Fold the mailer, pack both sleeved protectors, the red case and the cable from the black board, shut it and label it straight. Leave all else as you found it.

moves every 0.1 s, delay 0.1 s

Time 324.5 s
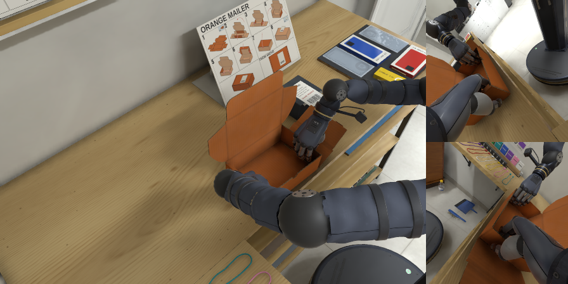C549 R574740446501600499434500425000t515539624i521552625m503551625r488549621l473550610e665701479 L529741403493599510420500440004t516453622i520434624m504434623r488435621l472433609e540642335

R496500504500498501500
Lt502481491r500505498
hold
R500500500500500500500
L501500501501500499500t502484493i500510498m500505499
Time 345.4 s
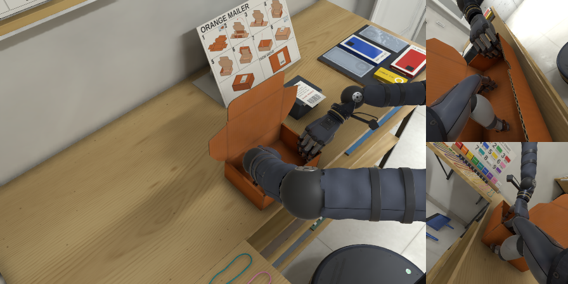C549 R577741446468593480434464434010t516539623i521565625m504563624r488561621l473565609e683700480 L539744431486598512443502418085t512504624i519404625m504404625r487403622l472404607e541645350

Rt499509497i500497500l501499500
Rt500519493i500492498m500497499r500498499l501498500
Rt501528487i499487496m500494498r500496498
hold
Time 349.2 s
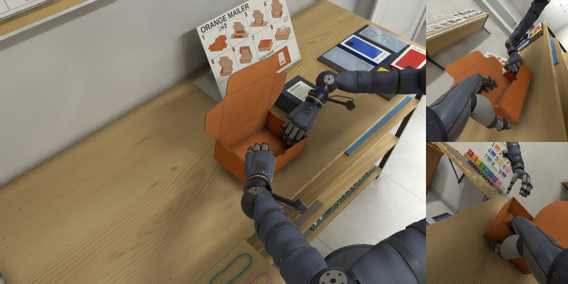C549 R566743463472593475447464423004t517543623i520562625m504560624r488558620l473564609e668697486 L532715411495587549479547414085t515504624i521404625m504404625r487403622l472404607e549648304

R482501526499492500500 L490497474501481497500t500498500
R484501523500492500500 L491497475498481497500
R486501520500493500500t501525488r500497499l500498500 L492497476496482497500
R488501517500495500500 L491496478494483496500
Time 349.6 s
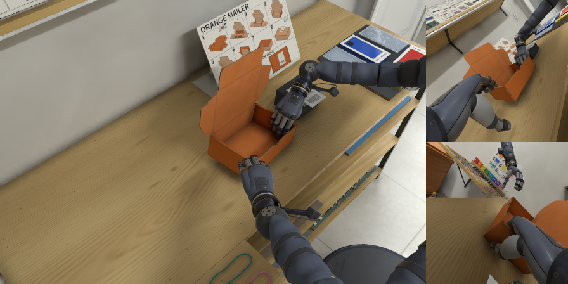C549 R558743474475592471457463418004t517543623i520562624m504560624r487559621l473562609e653693488 L528713400484587546506547412084t515503624i521404625m504404625r487403622l472404607e557648291

R490500513500496500500 L491497479493483495500
R495500507 L491496481492483495500
L492497481491484494500
L492496480490485493500
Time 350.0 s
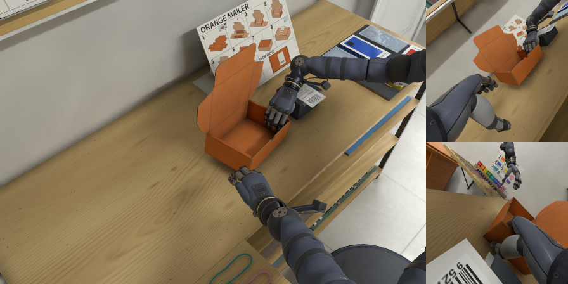C549 R555743478477592469461462416003t517543623i520562625m504560624r487558621l473560609e643689489 L524712390481593532532537413084t515503624i521404625m504404625r487403622l472404607e558638286

L491496480491485492500
R500501500e499500500 L490496478496484494500e507492491
Rt500525487r501497499l500501500e499500499 L491497476500483497500
L495499483501489498500
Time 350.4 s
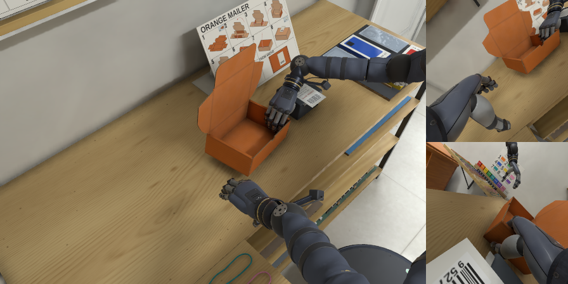C549 R555743478477592470461463416003t517543623i520562625m504560624r487558621l473560609e643689489 L520710380485597520556525421084t515503624i521404625m504404625r487403622l472404607e559629285

hold
hold
hold
hold
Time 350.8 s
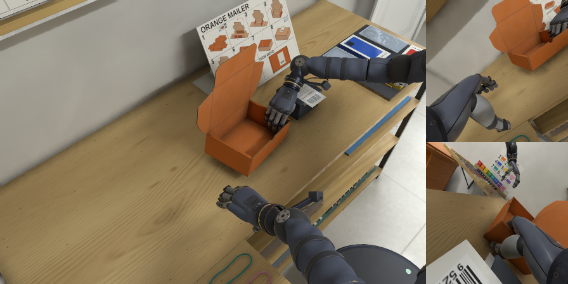C549 R555743478477592470461463416003t517543623i520562625m504560624r488558621l473561609e643689488 L519710377485597520561525425084t515503624i521404625m504404625r487403622l472404607e561630282

hold
R500500500t499513495i500492498m500497499r500499500
R500499500t501500500i500500501m500499500r500499500
Rt500499500i500502500m500502500r500501500l500502500
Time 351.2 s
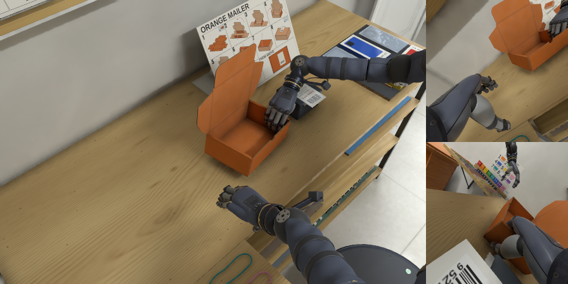C549 R555743478477593470461463416004t517542623i520563625m504561624r488559621l473561609e643689488 L519710377485597519561525425084t515503624i521404625m504404625r487403622l472404607e561630282

R500495501t500498500i500503500m500503500r500503500l500503500
R500478500t500498500i500504500m500504500r500504500l500505500
R500459500t499488500i500508500m500508500r500508500l500509500
R501450500t498477500i501518500m500514501r500512500l500513500
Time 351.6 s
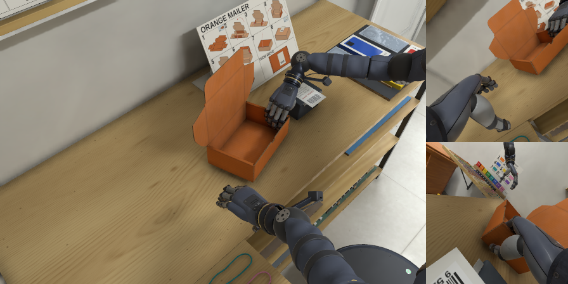C549 R555737478477593470461463416014t518536624i520567625m504564624r488562621l473565609e644689490 L519710378485597519561525424084t515503624i521404625m504404625r487403622l472404607e561630282

R501450500t498470499i501525500m500521501r500517501l499521500
R500451500t498471500i501526500m500526501r500522501l499521499
R500454500t499474500i500520500m500527500r500528500l500521495
R500471500t500480499m500520500r500524500l501515494
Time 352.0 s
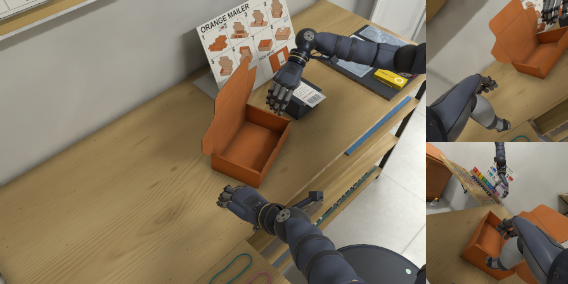C549 R555715478477593470461463416074t515504624i521596626m504591626r488585623l472590609e648685495 L519710378485597519561525424084t515503624i521404625m504404625r487403622l472404607e561630282

Rt500488498i500506499r500516499l500511495
R500500500i500503499r500508499l499506497
hold
Rl500502499
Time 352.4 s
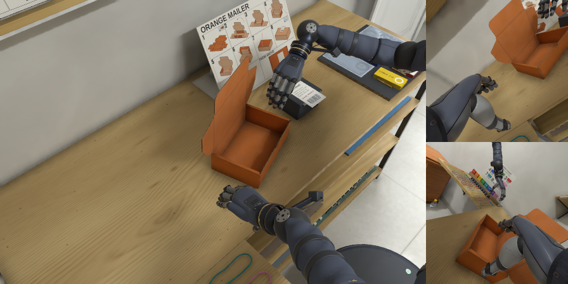C549 R555710478477592470461463416096t515488623i521604625m504606626r488606622l472603603e648684497 L519710378485597519561525424084t515503624i521404625m504404625r487403622l472404607e561630282

hold
hold
hold
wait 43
Le505510496
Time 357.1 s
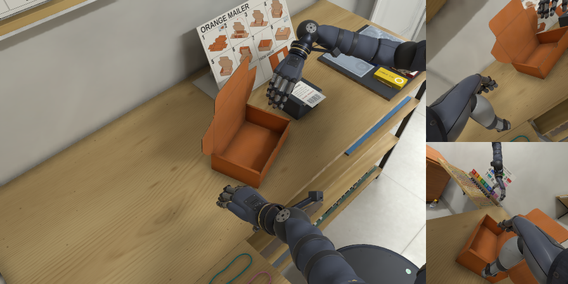C549 R555710478477592470461462416096t515488623i521604625m504606626r487607622l472605602e648684497 L519710378485597519561525424084t515503624i521404625m504404625r487403622l472404607e561630282

Le507516494
Le507514494
Le506513496
Le506513496
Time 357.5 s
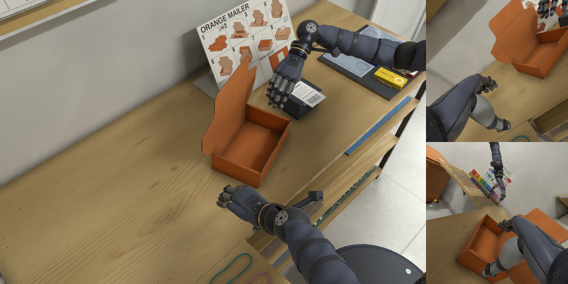C549 R555710478477592470461463416096t515488623i521604625m504606626r487607622l472605602e648684497 L519710378485597519561525424084t515503624i521404625m504404625r487403622l472404607e563635280

Le505513498
Le505510497
Le506511496
Le506514498
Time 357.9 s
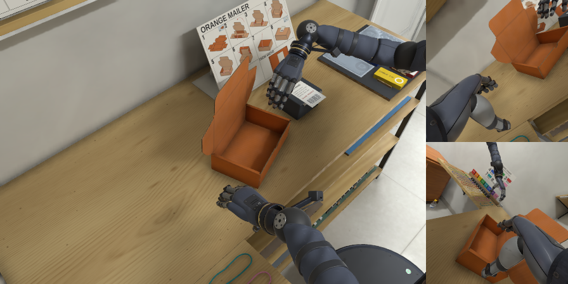C549 R555710478477592470461462416096t515488623i521604625m504606626r487607622l472605602e648684497 L519710378485597519561525424084t515503624i521404625m504404625r487403622l472404607e566640279

Le506512497
Le506512498
R500500500 Le507514498
Le507515499
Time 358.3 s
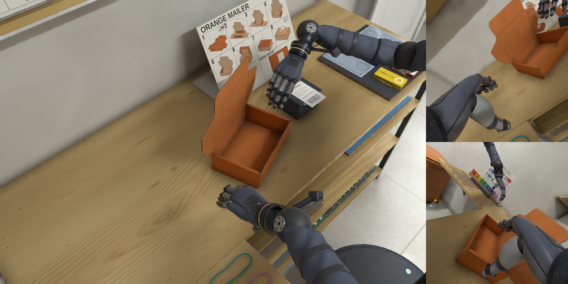C549 R555710478477592470461462416096t515488623i521604625m504606626r487607622l472605602e648684497 L519710377485597519561525424084t515503624i521404625m504404625r487403622l472404607e569646278

Le507515499
Le508516499
Le509519500
Le509520501
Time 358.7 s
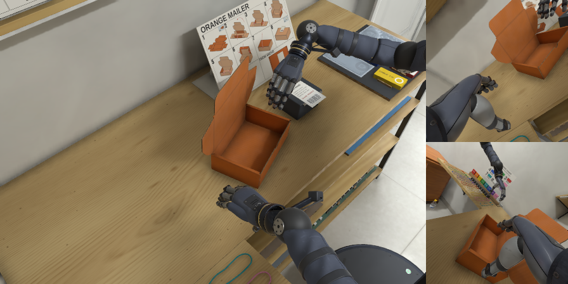C549 R555710478477592470461462416096t515488623i521604625m504606626r487607622l472605602e648684497 L519710378485597520561525424084t515503624i521404625m504404625r487403622l472404607e572653277

Le510521502
Le512523503
Le513526505
Le515529507
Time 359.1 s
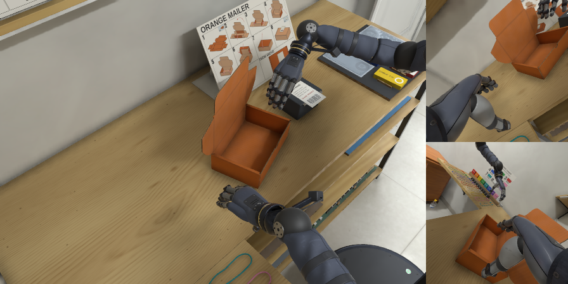C549 R555710478477592470461462416096t515488623i521604625m504606626r487607622l472605602e648684497 L519710378485597520561525424084t515503624i521404625m504404625r487403622l472404607e576662278

L500500501e516532510
Le517533513
Le518534516
Le513523512
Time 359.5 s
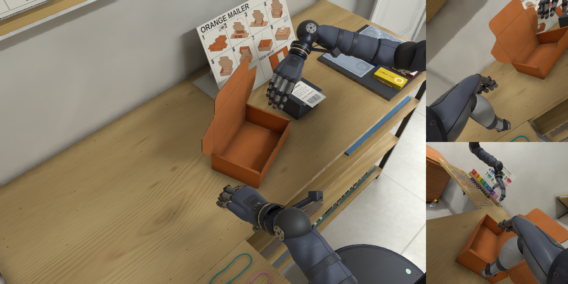C549 R555710478477592470461462416096t515488623i521604625m504606626r487607622l472605602e648684497 L519710378485597520561525425084t515503624i521404625m504404625r487403622l472404607e583675282

hold
hold
hold
R504504506502505494500
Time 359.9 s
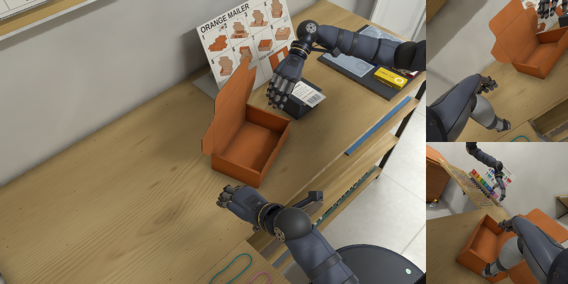C549 R555710478477592470461462416096t515488623i521604625m504606626r487607622l472605602e648684497 L519710378485597520561525425084t515503624i521404625m504404625r487403622l472404607e586681285

R507508512503510488500
R509510515503512486500
R509509514503513486500
R508508515503514487500
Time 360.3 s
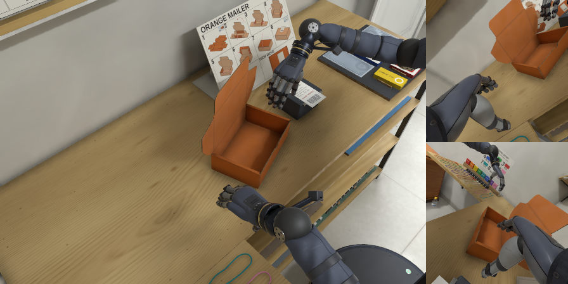C549 R558714483489596476444474422096t515488623i521604625m504606626r487607622l472605602e650682499 L519710378485597519561525424084t515503624i521404625m504404625r487403622l472404607e586681285

R508507515503514487500e508493509 L500500499
R509507515503514488500
R508505515503514489500
R508503515503515489500
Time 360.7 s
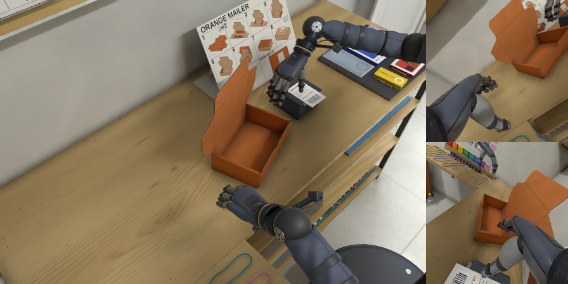C549 R563717490503598481425490435096t515488623i521604625m504606626r487607622l472605602e653680502 L519710378485597519561525424084t515503624i521404625m504404625r487403622l472404607e586681285

R508501516503516490500
R509500516503516490500
R509500516502516490500
R508499516502516491500
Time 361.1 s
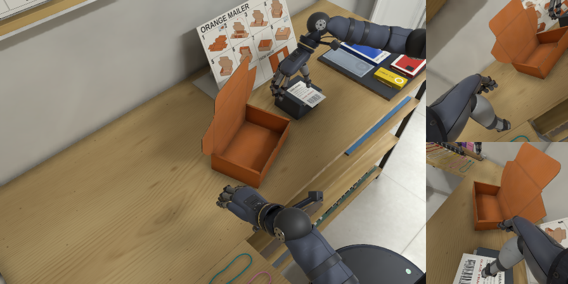C549 R567718497515598483411506455096t515488623i521604625m504606626r488607622l472605602e657678505 L519710378485597519561525424084t515503624i521404625m504404625r487403622l472404607e586681285

R508500516503516492500
R509500516503517492500
R509500516503517492500
R509500516503517493500
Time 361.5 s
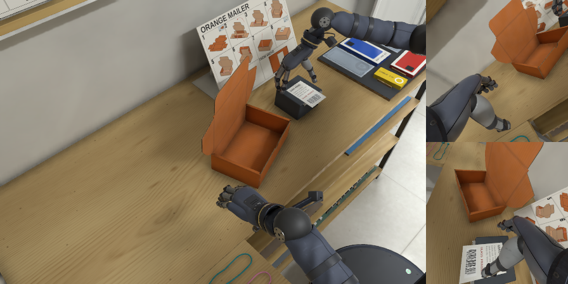C549 R571718504522596482404519480096t515488623i521604625m504606626r488607622l472605602e660675507 L519710378485597519561525424084t515503624i521404625m504404625r487403622l472404607e586681285

R509500516503518494500
R510500516502518494500
R510500516502517494500
R510501516503517495500
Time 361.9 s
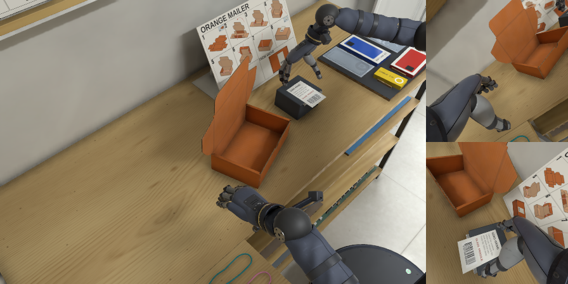C549 R575718512526594479404528507096t515488623i521604625m504606626r488607622l472605602e663673509 L519710378485597519561525424084t515503624i521404625m504404625r487403622l472404607e586681285

R510500516503518495500
R511500517503518495500
R511500517504518496500
R511500516504519497500
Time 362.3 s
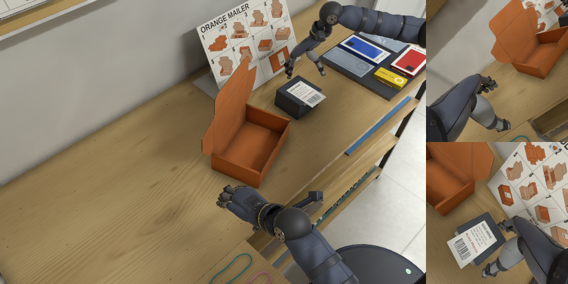C549 R579718519527593476412534533096t515488623i521604625m504606626r488607622l472605602e666672510 L519710378485597519561525424084t515503624i521404625m504404625r487403622l472404607e586681285

R511499516503519497500
R512500516503518497500
R512500517504518497500
R512500516504518498500
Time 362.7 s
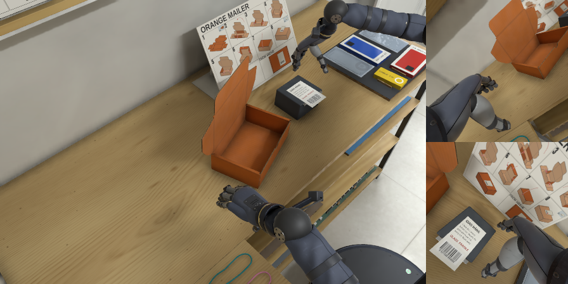C549 R584718526524593474427535559096t515488623i521604625m504606626r488607622l472605602e669671511 L519710378485597519561525424084t515503624i521404625m504404625r487403622l472404607e586681285

R512500516504518498500
R513500516504518499500
R514499516504518499500
R514499516505518499500
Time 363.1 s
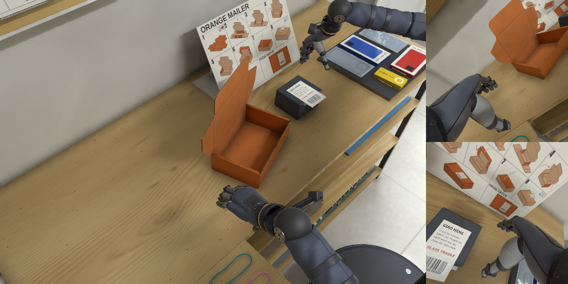C549 R589718533518595473447532578096t515488623i521604625m504606626r488607622l472605602e673670511 L519710378485597519561525424084t515503624i521404625m504404625r487403622l472404607e586681285

R514500516505518499500
R515500515505519500500
R515500515505519500500
R516500515505518500500e508495502
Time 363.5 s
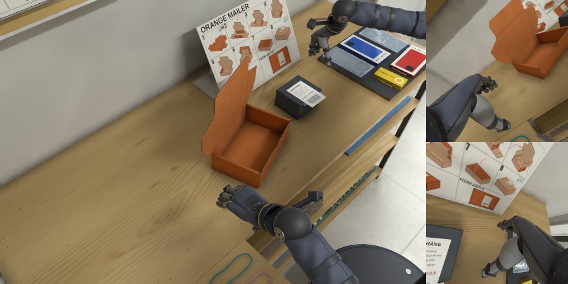C549 R595718540511596476472526592096t515488623i521604625m504606626r488607622l472605602e676669512 L519710378485597519561525424084t515503624i521404625m504404625r487403622l472404607e586681285

R516500515506518501500
R516500515506517501500
R517500514506517501500
R517499514506518501500
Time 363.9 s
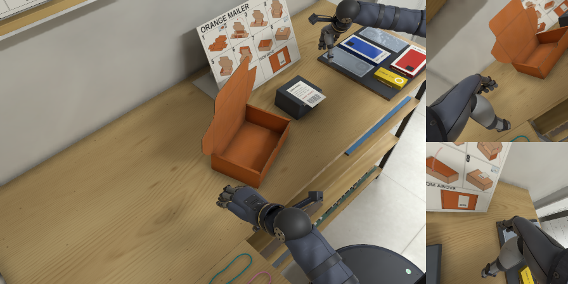C549 R602718547504598482497518598096t515488623i521604625m504606626r488607622l472605602e680668512 L519710378485597519561525424084t515503624i521404625m504404625r487403622l472404607e586681285

R517498514507518501500
R519497514507518501500
R519496513507517502500
R519495512507517502500
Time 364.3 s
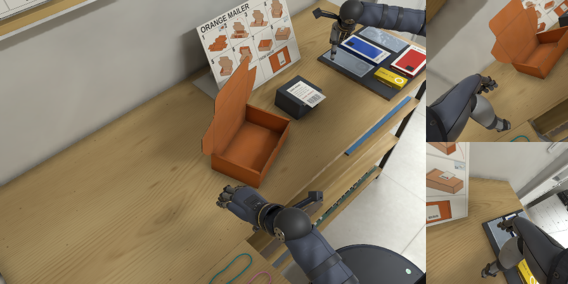C549 R610717554498600492524508597096t515488623i521604625m504606626r488607622l472605602e683668512 L519710378485597519561525424084t515503624i521404625m504404625r487403622l472404607e586681285

R519494511508517502500
R520492511508517502500
R521492511508517502500
R521491511509517502500
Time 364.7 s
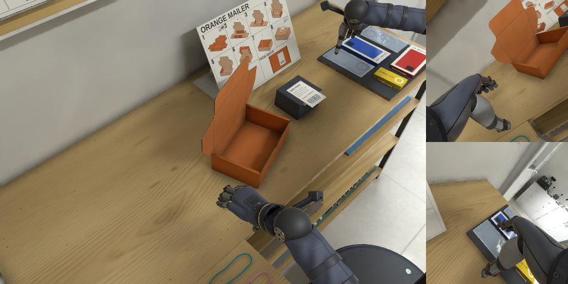C549 R618714559494600505548498587096t515488623i521604625m504606626r488607622l472605602e686667511 L519710378485597519561525424084t515503624i521404625m504404625r487403622l472404607e586681285

R521491510509516502500
R521491509509516502500
R520491508508515502500
R512494505505510502500
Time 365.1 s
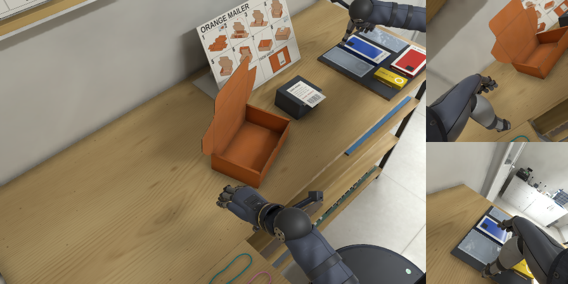C549 R627710564493598520569490572096t515488623i521604625m504606626r488607622l472605602e689666511 L519710378485597519561525424084t515503624i521404625m504404625r487403622l472404607e586681285

hold
hold
hold
hold
hold
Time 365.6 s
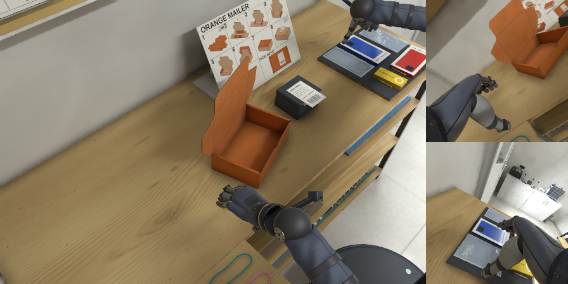C549 R629709565493597523573489568096t515488623i521604625m504606626r488607622l472605602e690666511 L519710378485597519561525424084t515503624i521404625m504404625r487403622l472404607e586681285

hold
Ri501502499m501501499r500484501l500495503
Ri502502499r500457492l502471507
Ri503502499m502500499r502438465l506442492
Rm502500500r503453447l507441462
Rr502478459l504466454
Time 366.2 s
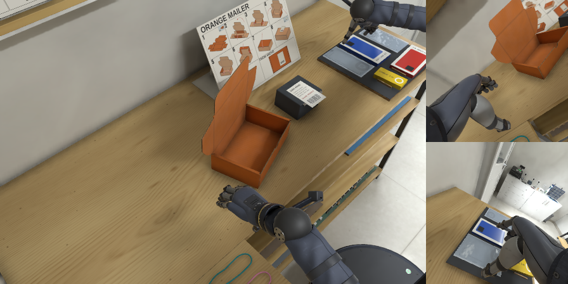C549 R629709565493597523573489568096t515488623i522602626m505606625r488561611l475572609e690666511 L519710378485597519561525424084t515503624i521404625m504404625r487403622l472404607e586681285

Rl501493469
Rl500502487
Rr500500498l500501496
R500503500r500500498l500501497e501500501 L500503500e501504500
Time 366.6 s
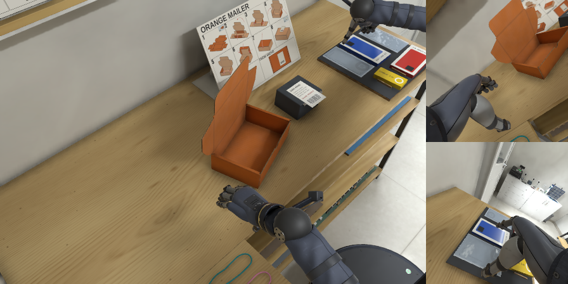C549 R629709565493597523573489568096t515488623i523601626m506606625r490539571l479539562e690666511 L519710378485597519561525424084t515503624i521404625m504404625r487403622l472404607e586681285

R500510500r500500498l500500499e501507501 L500511500e501511500
R500518500r500500498e501516501 L500518500e501518500
R500521500e501520500 L500520500e500521500
R500516500e501518500 L500516500e500518500
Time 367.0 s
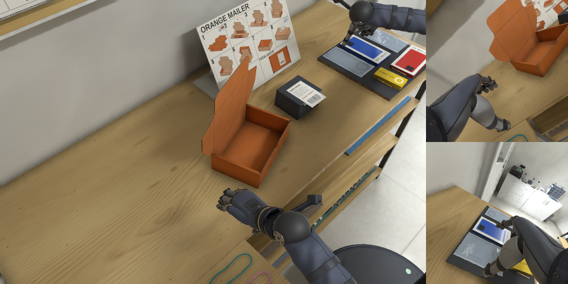C549 R629713565493597523573489568096t515488623i523601626m506606625r490539568l478539560e690670511 L519715378485597519561525424084t515503624i521404625m504404625r487403622l472404607e587685285

R500508500r500501499e500510500 L500509500e500510499
L500502500
Rr500501499
hold
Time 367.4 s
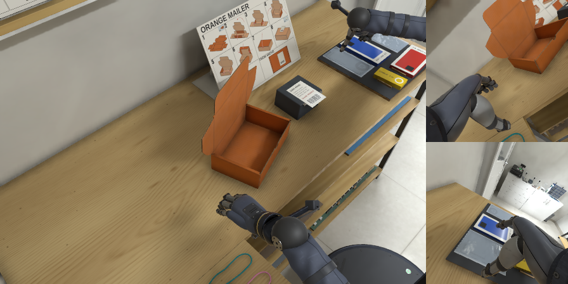C549 R629718566493597523573489568096t515488623i523601626m506606625r490540567l478539560e690674511 L519719378485597519561525424084t515503624i521404625m504404625r487403622l472404607e586690285

hold
hold
hold
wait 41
R501517502494500498500
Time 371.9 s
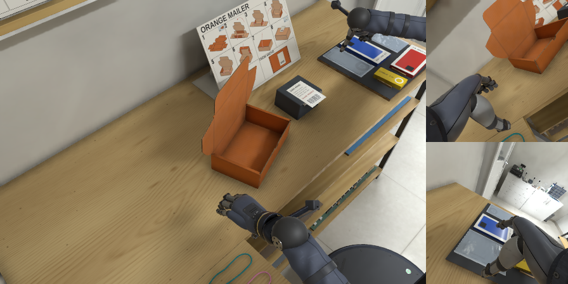C549 R629718565493597523573489568096t515488623i524602625m506606625r490540566l478539560e690674511 L519719378485597519561525424084t515503624i521404625m504404625r487403622l472404607e587690285

R502534504488500496500
R502541506485500495500
R502539506486500495500
R501531503492500497500
